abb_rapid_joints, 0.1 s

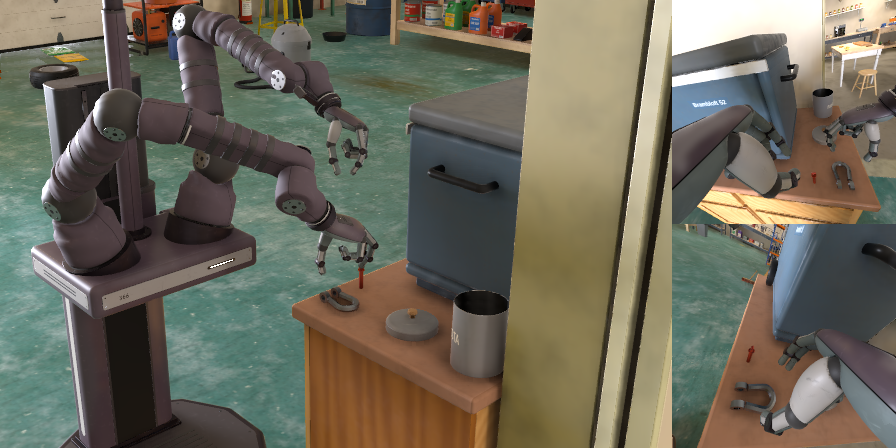R joints -14 45 29 92 -5 31 -31, 532 185 108, -19 14 -97, 34 94 7, 71, tips 15 -1 140, 24 85 141, 6 85 141, -9 32 70, -22 32 63. L joints 12 -36 4 143 -12 19 25, 397 319 259, 31 -33 -89, -88 -44 -15, 9, tips 15 -24 140, 15 -60 141, 7 -35 80, -9 -33 70, -22 -32 63. Torso joints 511. Camera 1811 -983 912, -69 62 -38, 67 74 0
T_ROB_R: MoveAbsJ [-13.9,45.3,28.6,91.9,-4.7,31.1,-30.8], vmax, fine, tool0;
T_ROB_R: g_MoveTo 70.7;
T_ROB_R: Set_thumb [15.1,-0.7,140.0];
T_ROB_R: Set_index [23.5,85.1,140.6];
T_ROB_R: Set_middle [6.1,85.0,140.7];
T_ROB_R: Set_ring [-9.2,32.2,70.3];
T_ROB_R: Set_little [-22.0,31.6,63.0];
T_ROB_L: MoveAbsJ [12.3,-36.4,4.3,143.4,-11.9,19.2,25.4], vmax, fine, tool0;
T_ROB_L: g_MoveTo 8.7;
T_ROB_L: Set_thumb [15.5,-23.7,139.8];
T_ROB_L: Set_index [15.4,-59.7,141.0];
T_ROB_L: Set_middle [6.6,-35.0,80.1];
T_ROB_L: Set_ring [-8.6,-32.7,70.1];
T_ROB_L: Set_little [-22.0,-31.6,62.7];
Set_torso [510.7];

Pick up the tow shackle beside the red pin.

T_ROB_R: MoveAbsJ [-14.5,48.8,30.0,88.9,-8.7,35.3,-36.6], vmax, fine, tool0;
T_ROB_R: g_MoveTo 71.1;
T_ROB_R: Set_thumb [15.2,-1.0,140.0];
T_ROB_R: Set_index [23.4,85.1,140.9];
T_ROB_R: Set_middle [6.0,85.2,140.8];
T_ROB_R: Set_ring [-9.2,32.2,69.5];
T_ROB_R: Set_little [-22.1,31.6,63.1];
T_ROB_L: MoveAbsJ [6.1,-34.5,-2.6,138.9,-12.4,22.8,19.1], vmax, fine, tool0;
T_ROB_L: g_MoveTo 8.6;
T_ROB_L: Set_thumb [15.7,-24.0,139.9];
T_ROB_L: Set_index [15.1,-59.1,140.6];
T_ROB_L: Set_middle [6.6,-35.1,80.7];
T_ROB_L: Set_ring [-8.6,-32.8,70.2];
T_ROB_L: Set_little [-22.3,-31.6,63.1];
